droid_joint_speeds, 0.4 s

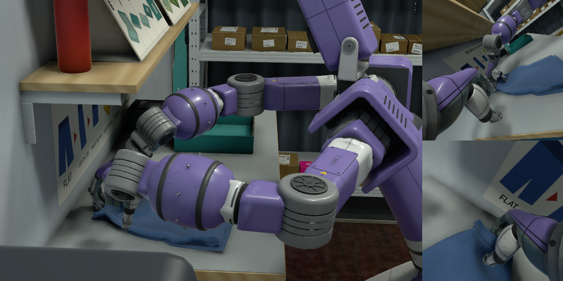R joints 124 -10 -95 57 -123 69 -111, 634 171 17, 0 0 -100, 99 11 0, 54, tips 15 11 124, 21 80 125, 4 80 125, -13 80 122. L joints 81 85 -40 90 136 -63 -67, 512 368 108, 24 -28 -93, -47 80 -36, 45, tips 15 -17 125, 21 -77 126, 4 -77 126, -13 -77 122. Torso joints 276. Base. Camera 10 1414 655, 28 -90 -33, -95 -30 1

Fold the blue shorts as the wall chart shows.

[0.00, 0.00, 0.00, 0.00, 0.00, 0.00, 0.00, 0.94, 0.007, 0.097, -0.019, 0.000, -0.048, -0.007, 0.001, -0.026, -0.005, 0.000, -0.017, 0.000, 0.00, 0.00, 0.00, 0.00, 0.00, 0.00, 0.00, 0.53, 0.000, 0.000, 0.000, 0.000, 0.000, 0.000, 0.000, 0.000, 0.000, 0.000, 0.000, 0.000, 0.000, 0.000, 0.000, 0.000]
